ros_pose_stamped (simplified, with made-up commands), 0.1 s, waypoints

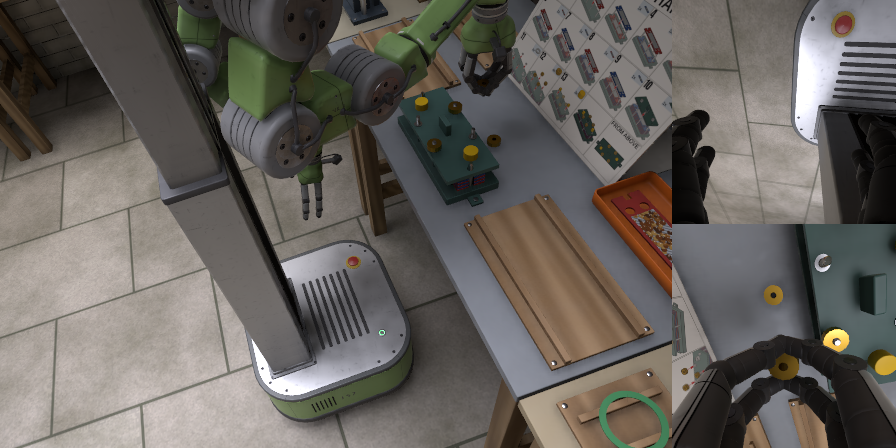R 454 -20 917, 1 0 -100, -98 21 -1, 0, tips 20 -2 146, 18 4 145, -18 3 145, -18 -3 146. L 67 215 525, -25 12 -96, -2 -99 -12, 126, tips 18 74 147, 18 -74 147, -18 -74 147, -18 74 147. Base. Camera 21 -769 1601, 7 62 -78, 94 -30 -15
right_pose: {position: {x: 0.4538, y: -0.0204, z: 0.9171}, orientation: {x: -0.628, y: 0.778, z: -0.002, w: 0.003}}
right_gripper: {position: 0.0000}
right_thumb: {thumb_x: 0.0197, thumb_y: -0.0019, thumb_z: 0.1456}
right_index: {index_x: 0.0184, index_y: 0.0042, index_z: 0.1447}
right_middle: {middle_x: -0.0184, middle_y: 0.0029, middle_z: 0.1447}
right_ring: {ring_x: -0.0184, ring_y: -0.0030, ring_z: 0.1457}
left_pose: {position: {x: 0.0666, y: 0.2150, z: 0.5252}, orientation: {x: -0.990, y: 0.000, z: 0.124, w: 0.062}}
left_gripper: {position: 0.1261}
left_thumb: {thumb_x: 0.0184, thumb_y: 0.0740, thumb_z: 0.1466}
left_index: {index_x: 0.0184, index_y: -0.0741, index_z: 0.1465}
left_middle: {middle_x: -0.0184, middle_y: -0.0740, middle_z: 0.1465}
left_ring: {ring_x: -0.0184, ring_y: 0.0741, ring_z: 0.1465}
base: {forward: 0.0000, left: 0.0000, turn_left: 0.000}

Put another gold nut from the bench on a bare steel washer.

right_pose: {position: {x: 0.3471, y: -0.0210, z: 0.9155}, orientation: {x: -0.392, y: 0.920, z: -0.003, w: 0.000}}
right_thumb: {thumb_x: 0.0186, thumb_y: 0.0122, thumb_z: 0.1373}
right_index: {index_x: 0.0184, index_y: -0.0157, index_z: 0.1336}
right_middle: {middle_x: -0.0184, middle_y: -0.0167, middle_z: 0.1337}
right_ring: {ring_x: -0.0184, ring_y: 0.0192, ring_z: 0.1323}
left_pose: {position: {x: 0.0662, y: 0.2147, z: 0.5254}, orientation: {x: -0.990, y: 0.000, z: 0.123, w: 0.063}}
base: {forward: -0.0005, left: -0.0001, turn_left: 0.000}
